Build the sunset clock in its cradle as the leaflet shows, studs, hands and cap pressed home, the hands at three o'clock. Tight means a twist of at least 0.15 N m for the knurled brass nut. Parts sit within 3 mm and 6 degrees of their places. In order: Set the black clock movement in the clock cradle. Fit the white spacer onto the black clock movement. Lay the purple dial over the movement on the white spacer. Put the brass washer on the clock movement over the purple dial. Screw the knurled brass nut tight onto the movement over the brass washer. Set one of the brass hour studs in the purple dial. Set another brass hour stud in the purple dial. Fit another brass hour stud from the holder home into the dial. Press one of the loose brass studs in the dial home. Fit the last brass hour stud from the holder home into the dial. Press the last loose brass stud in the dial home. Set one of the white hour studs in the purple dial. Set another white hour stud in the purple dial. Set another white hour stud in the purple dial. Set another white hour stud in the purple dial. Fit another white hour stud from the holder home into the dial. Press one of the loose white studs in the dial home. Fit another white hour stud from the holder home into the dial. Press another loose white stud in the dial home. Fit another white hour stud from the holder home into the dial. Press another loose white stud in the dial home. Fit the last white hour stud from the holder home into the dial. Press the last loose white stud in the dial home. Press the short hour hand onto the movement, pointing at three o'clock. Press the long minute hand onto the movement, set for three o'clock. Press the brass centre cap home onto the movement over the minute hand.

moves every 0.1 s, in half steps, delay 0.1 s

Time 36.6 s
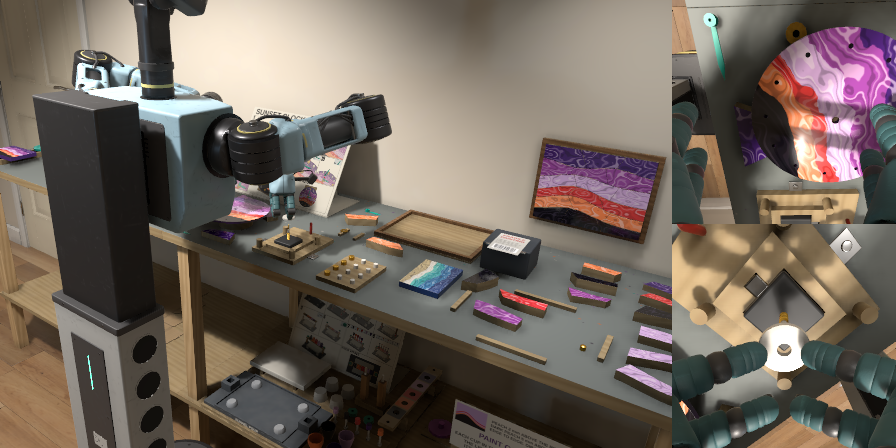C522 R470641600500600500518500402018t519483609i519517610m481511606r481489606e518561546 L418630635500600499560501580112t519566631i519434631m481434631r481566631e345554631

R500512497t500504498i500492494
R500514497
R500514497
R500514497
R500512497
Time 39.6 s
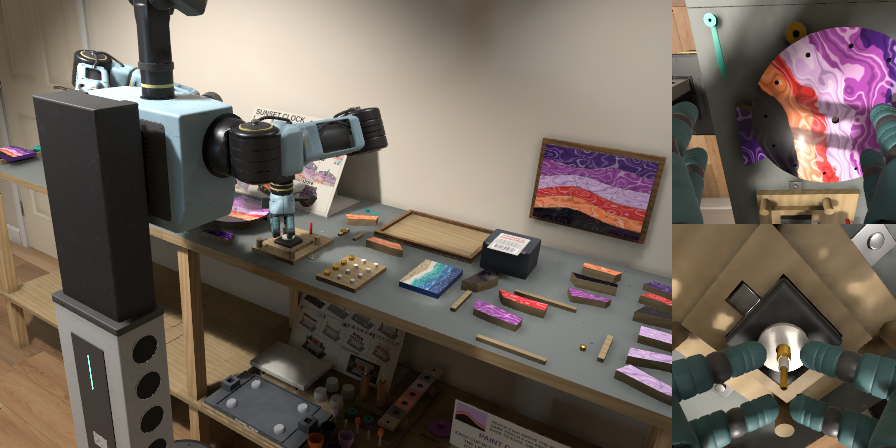C522 R470655600500600500518500402018t519483609i519517609m481511606r481489606e517569548 L418630635500600499560501580112t519566631i519434631m481434631r481566631e345554631

hold
R500502497
hold
hold
hold
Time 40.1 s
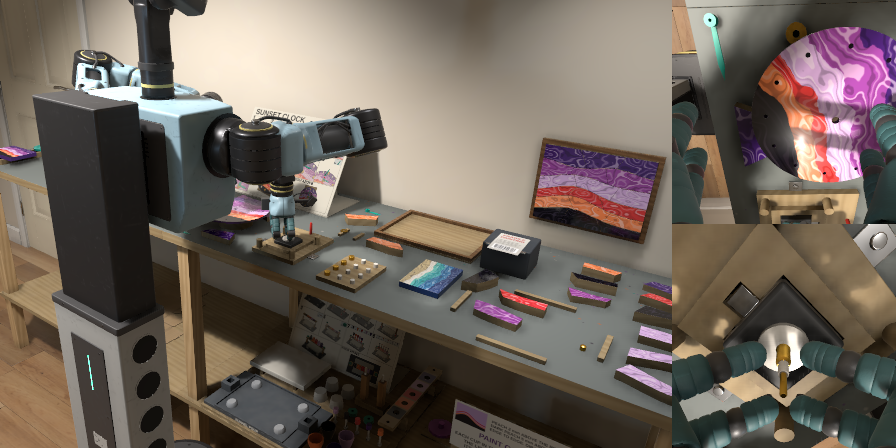C522 R470656600500600500518500402018t519483609i519517609m481511606r481489606e516569548 L418630635500600499560501580112t519566631i519434631m481434631r481566631e345554631

hold
hold
hold
hold
Rt500505497i500493496
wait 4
R500498497t500503498i500496498 L497502505500498500500t500488500i500512500m500512500r500488500
Rt500500501i500500499 L491508515
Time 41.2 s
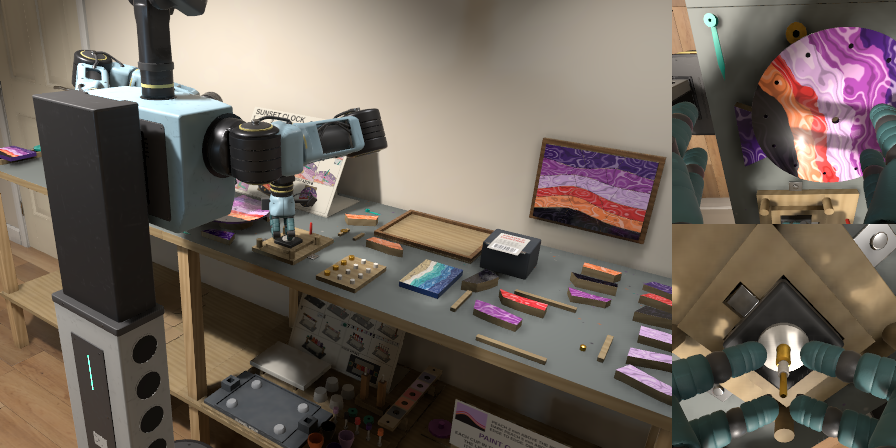C522 R470656600500600500518500402018t519483609i519517609m481511606r481489606e516569548 L418630635500600499560501580111t519563631i519436631m481436631r481564631e345554630

R502496499t500498500i500502500m500502500r500498500 L484514528500496500500t500489500i500511500m500511500r500489500e487522500
R500494500t500495500i500505500m500505500r500495500 L477520539502494499500t500489499i500510499m500510499r500490499e483528498
R499478498t500491501i500509502m500512503r500488503 L472526548502492499500t500490500i500511500m500511500r500489500e479528496
R499458498t500481511i500521513m500524515r500476515 L468530556503490500500t500497500i500505500m500505500r500495500
R500432497t500478521i500523522m500524524r500476524 L467532559501490502500t500497500i500503500m500503500r500497500
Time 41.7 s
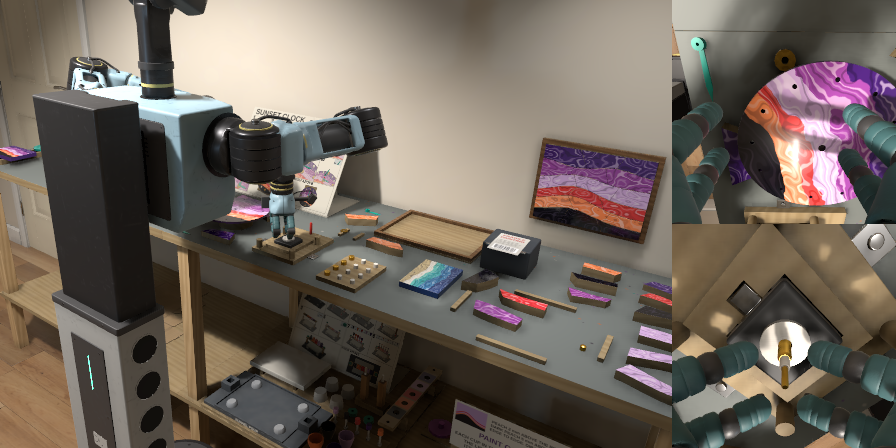C522 R470652600500600500518500402037t519473613i519526613m481522610r481478610e517567547 L413635645500600499556500583077t519546631i519453631m481453631r481547631e341559630

R500418500t500485518 L467530559501490502500t500497500i500503500m500503500r500497500
R494424518500502500500t500492510m500513512r500487512 L470528552500492500500t500493500i500509500m500509500r500491500
R486442537500504500500 L473524547502492499500t500498500i500503500m500503500r500497500
R482468542500516500500 L480520536t500501500
R486486537500528500500 L485514527503496500500i500498500m500498500r500502500
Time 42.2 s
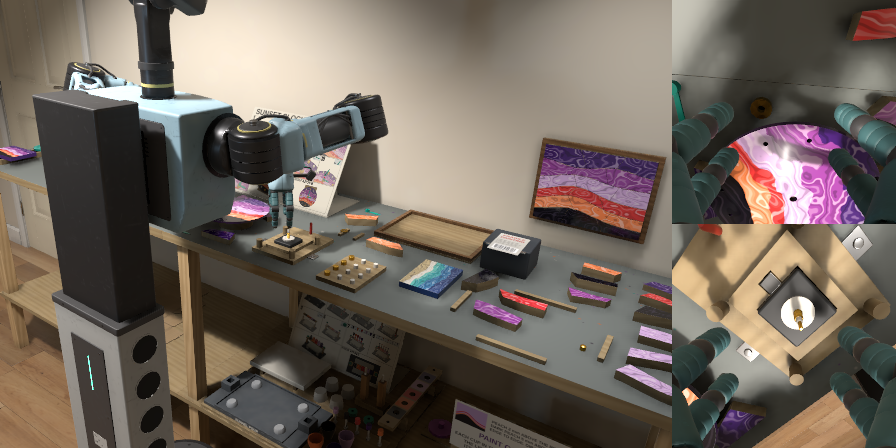C522 R468638606500600500515500401072t519456631i519544631m481544631r481456631e515561549 L407641657500600499550500587069t519543631i519458631m481458631r481542631e339562629

R486500531500538500500
R488504533500542500500 L497500502
R486506537501542502500
R483508544501542502500
R480510549503540500500
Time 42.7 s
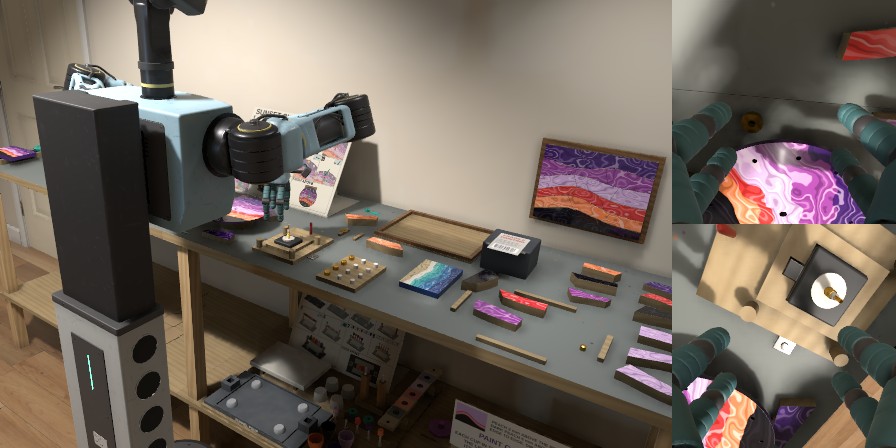C522 R465639614500600499484499401072t519456631i519544631m481544631r481456631e509563555 L406642659500600500549500587071t519544631i519457631m481457631r481543631e339563629

R480510552502540499500
R480512552502540499500
R481512550502538499500
R484510541503532500500
R487506528503524500500
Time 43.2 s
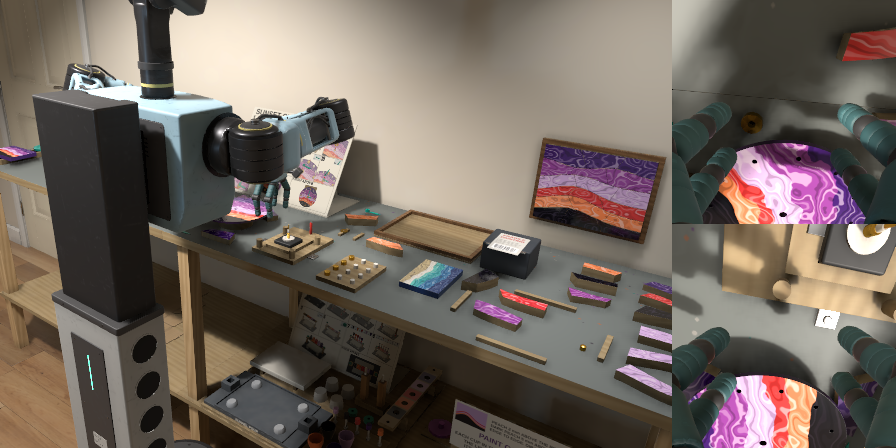C522 R461642626500600499456499410072t519456631i519544631m481544631r481456631e498567562 L406642659500600500549500587071t519544631i519457631m481457631r481543631e339563629

R494502515
hold
hold
R500500497500500500500
hold
R499498496
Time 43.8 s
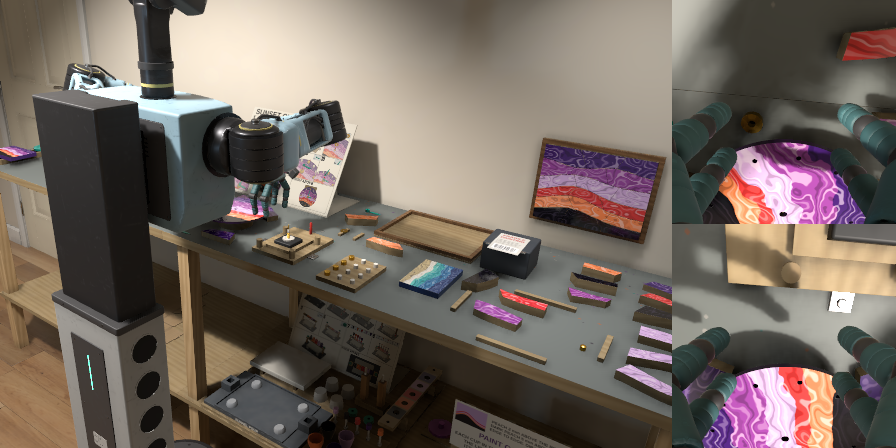C522 R460642628500600500451500413072t519456631i519544631m481544631r481456631e495568563 L406642659500600500549500587071t519544631i519457631m481457631r481543631e339563629

hold
hold
L501498494
hold
L501496494
hold
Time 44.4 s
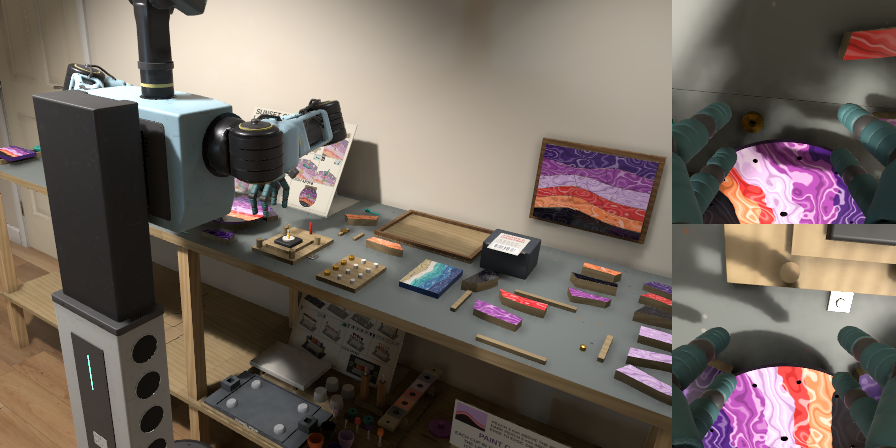C522 R460642628500600500451500413072t519456631i519544631m481544631r481456631e496568563 L406642658500600500549500587071t519544631i519457631m481457631r481543631e339563629

hold
hold
R500510497 L500510497
R500520497 L503520498
R499530498 L503530498
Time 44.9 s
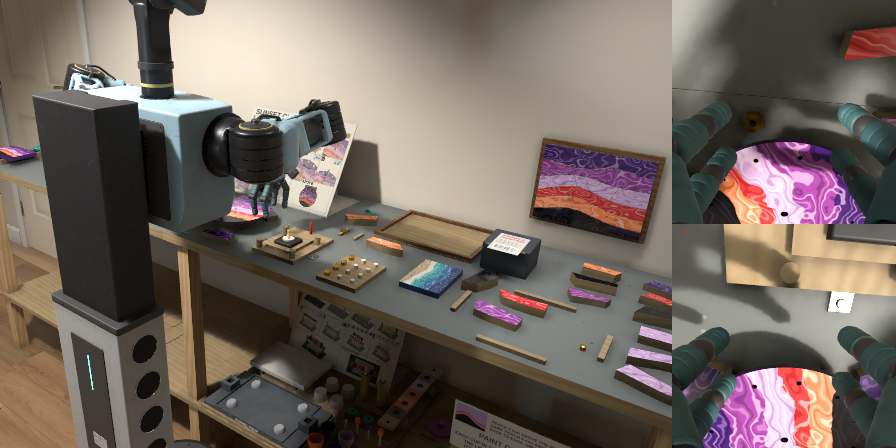C522 R460644628500600500451500413072t519456631i519544631m481544631r481456631e495569563 L406643658500600500549500587071t519544631i519457631m481457631r481543631e339563630

R499532498 L503532498
R499526498 L502528496
R497518500 L503518495
R497510500 L505510493
R496506501 L506504495
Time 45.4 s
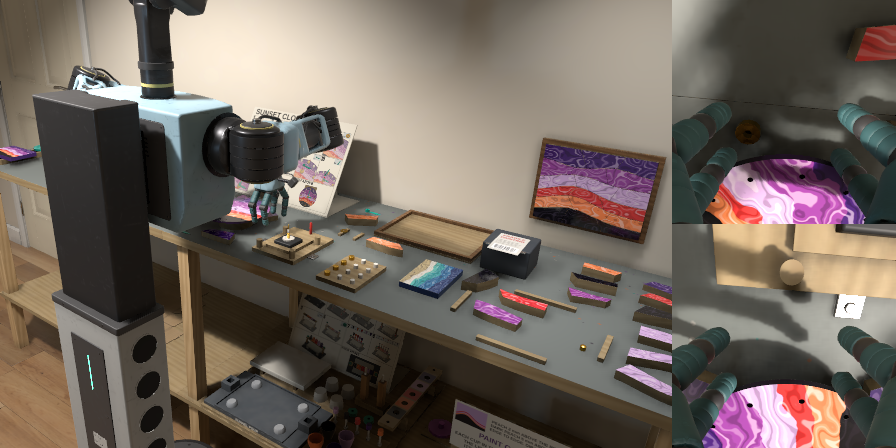C522 R459649629500600500451500413072t519456631i519544631m481544631r481456631e494572564 L407649658500600500549500587071t519544631i519457631m481457631r481543631e341564631

R494502499 L508502494
R493500501 L508500494
R493500501 L508500494
R493500501 L508500494
hold
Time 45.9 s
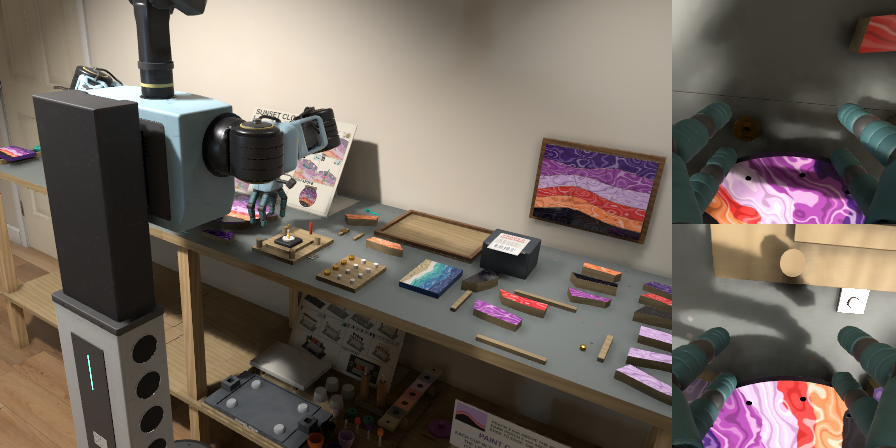C522 R458650629500600500451500413072t519456631i519544631m481544631r481456631e492573564 L408650657500600500549500587071t519544631i519457631m481456631r481544631e342564631

L503498495
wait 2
R496490498 L503490495
R498480497 L503478495
R501456494 L508454491
R508436484501502502500m500499500 L516434485
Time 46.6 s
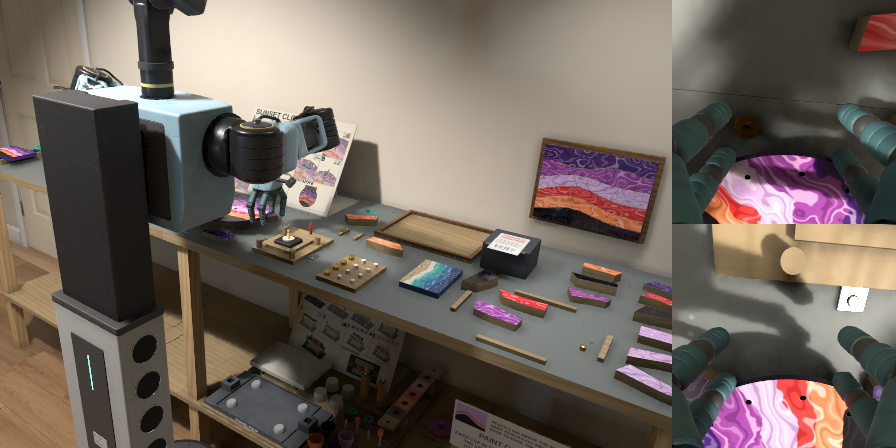C522 R458648629500600500451500413072t519456631i519544631m481545631r481455631e493571564 L408648657500600500549500587071t519544631i519457631m481455631r481544631e342564631

R525432457500510500500r500501500e550450476 L541432468500510500500
R544444427500518500500e578444454 L568444454500518500500
R560466402500524500500 L594466438500526500500m500501499r500499499
R569484387500528503500r500502500 L608484427500528500500
R572492382500528503500 L615494422499528498500e600482523
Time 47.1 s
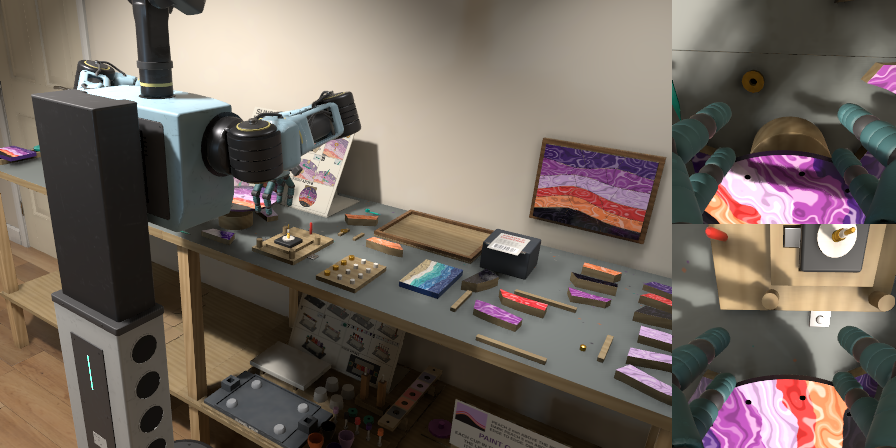C522 R466637617501600501442501419072t519456631i519544631m481545631r481455631e510560553 L420637650500600501558500581072t519544631i519456631m481455631r481544631e351559634

R571496380498528501500m500498500 L615496420499528498500
R571498380498528501500 L614496418499530498500r500499500
R566498384498530501500 L612498419499530498500
R555500398498530501500 L604500431499530498500m500502501
R538500416497528500500 L588500446499528498500r500499501
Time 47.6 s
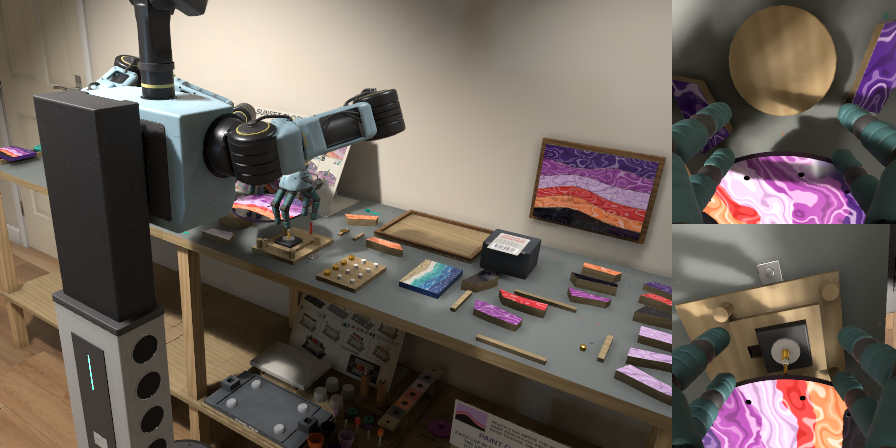C522 R483637591500600501425501434072t519456631i519544631m481544631r481455631e527557530 L445636634499600501575500566072t519544631i519456631m481455630r481544630e374557636

R529502439497520500500 L565502456499520498500
R525504457 L544504462
R522510470r500503501e512500467 L531512468m500503500
R517514476 L523516471
R512512486m500498500 L517512479
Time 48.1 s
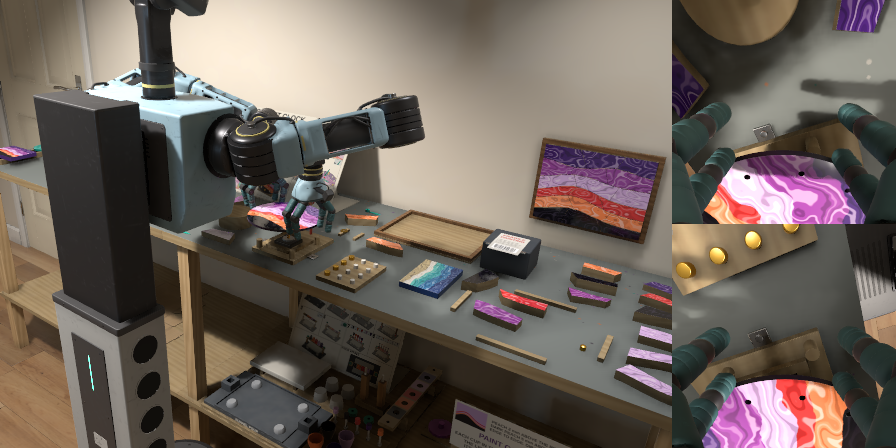C522 R490638579500600500418500442072t519456631i519544631m481544631r481455631e531557520 L457638626499600500582500558072t519544631i519456631m481455631r481544631e386559635

Rr500503500 Lm500503500
hold
hold
Lr500498500
Rr500503500
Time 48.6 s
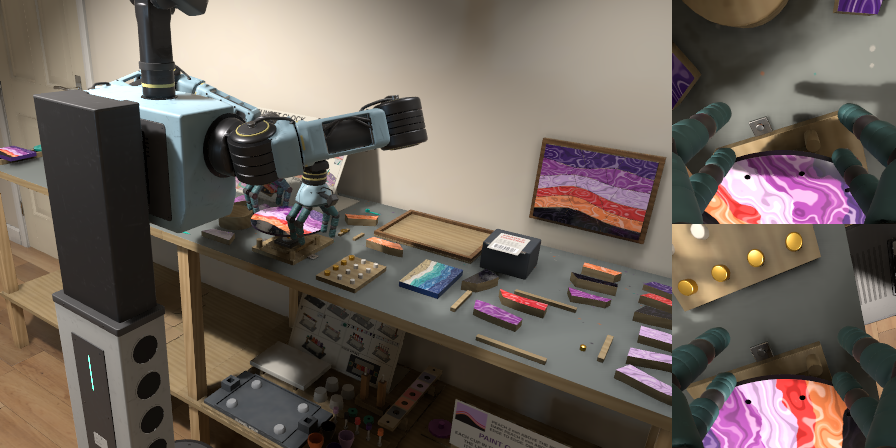C522 R491640578500600500418500443072t519456631i519544631m481544631r481455631e532557519 L458639624499600500582500558072t519544631i519456631m481456631r481545631e387559635

R496502501 L499502496
R493506501 L499508496
R493510501r500504499 L498512497
R493512501m500497500 L498512497m500503500
R494512502 L499512496
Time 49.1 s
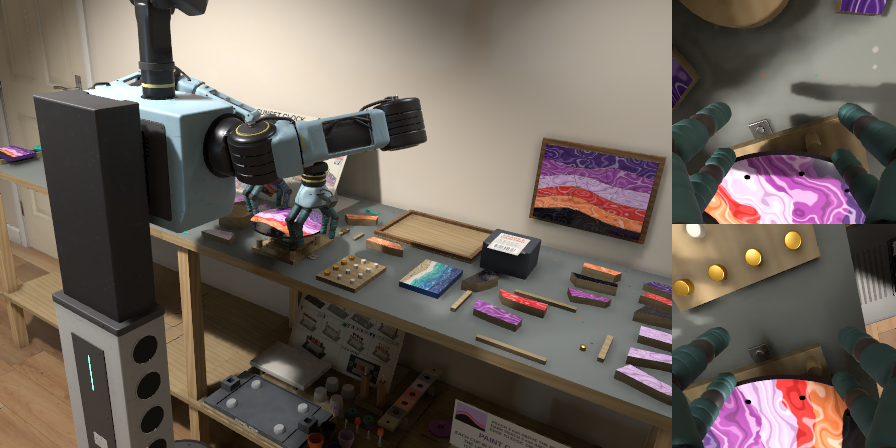C522 R491642578500600500418500443072t519456631i519544631m481544631r481456631e532558520 L458641624500600500582500558072t519544631i519456631m481456631r481544631e387560635

R496512501 L499512496
R496512501 L501512494r500498500
R496512501 L501512494
R496512501 L501512494
R497512502 L502512496
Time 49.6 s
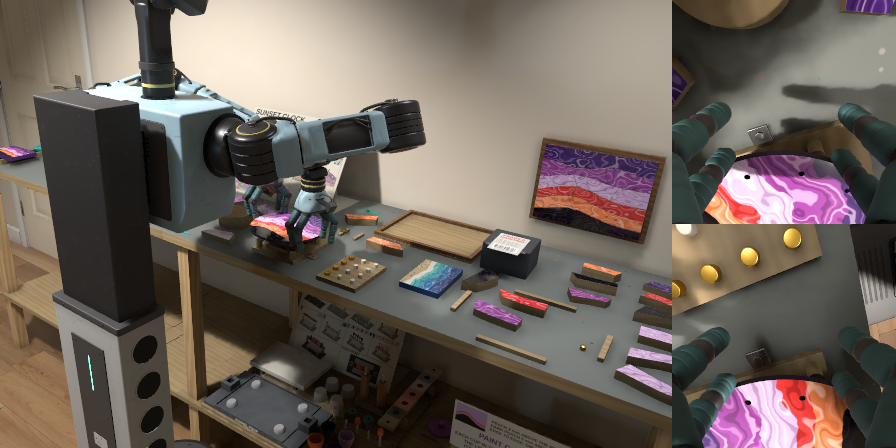C522 R491645578500600499418500443072t519456631i519544631m481544631r481456631e532559521 L458644624500600500582500558072t519544631i519456631m481456631r481544631e387562635

R497510502r500504501 L502512496
R497508502 L500510497
R496506501 L499506496m500504500
R496504501 L501504494r500497499
R496502501 L501502494
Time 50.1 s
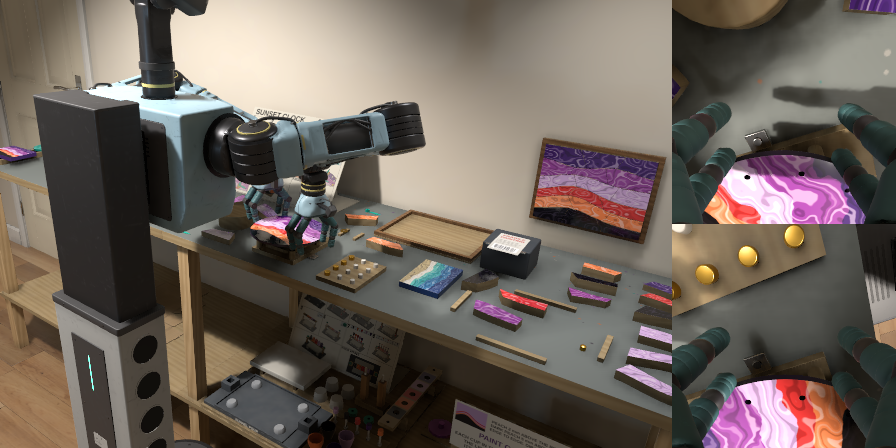C522 R491647578500600500418500443072t519456631i519544631m481544631r481456631e532561521 L458647624500600500582500558072t519544631i519456631m481456631r481544631e388563635

R496502501m500497501 L501502494
hold
R496502501 L501502494
R496502501 L501502494r500497501
R496502501 L501504494
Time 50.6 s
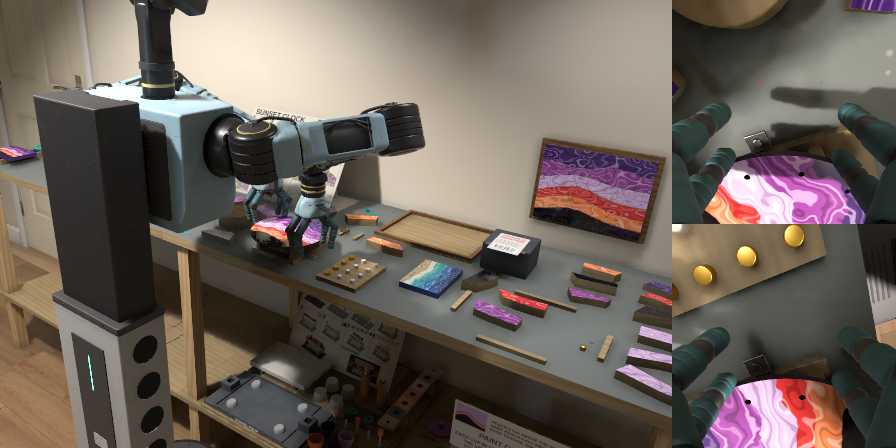C522 R491648578500600500418500443072t519456631i519544631m481544632r481456631e532561522 L458647624500600500582500558072t519544631i519456631m481456631r481544630e388563635

R496506501m500498500r500505500 L499506496
R496508501 L499510496
R496510501m500498499 L501512494
R496510501 L501512494
R496508501m500497499
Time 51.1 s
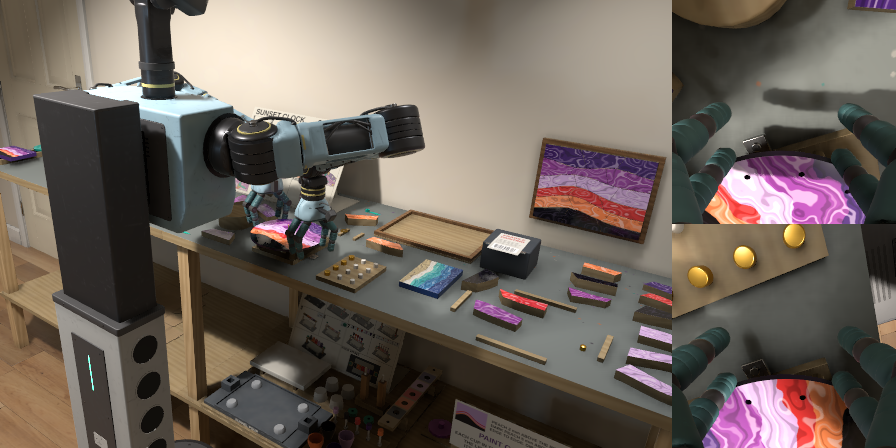C522 R491650578500600500418500443072t519456631i519544631m481544631r481456631e532562522 L458650624500600500582500558072t519544631i519456631m481456631r481544631e388565635

L500504497
R497502502 L500502497
hold
R497500500 L499500498
R499498496 L496500501
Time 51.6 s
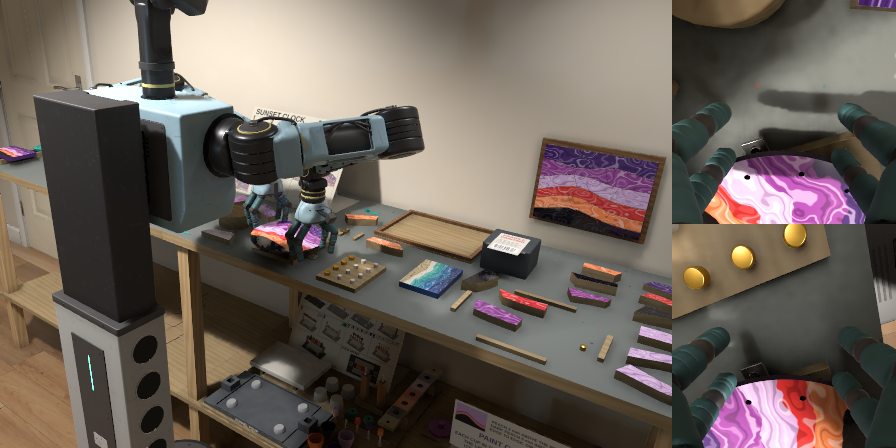C522 R491651578500600500418500443072t519456631i519544631m481544631r481456631e532563522 L458651624500600500582500558072t519544631i519456631m481456631r481544631e389565635

R501496492 L494498505
R504496489m500497501 L491496507r500498500
Rm500499501 Lr500499500
Rm500501501r500498500 Lm500499500r500502500
R500498497m500502500r500497500 Lm500497500
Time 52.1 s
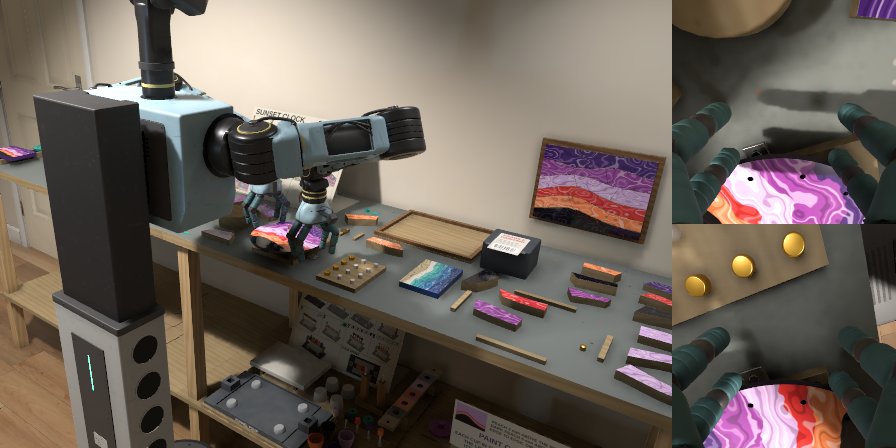C522 R492651576500600500418500442072t519456631i519544631m481542631r481460631e532562521 L457650626500600500582500558072t519544631i519456631m481459631r481542631e387565635

Rr500496500
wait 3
L497500500
L496500501
hold
hold
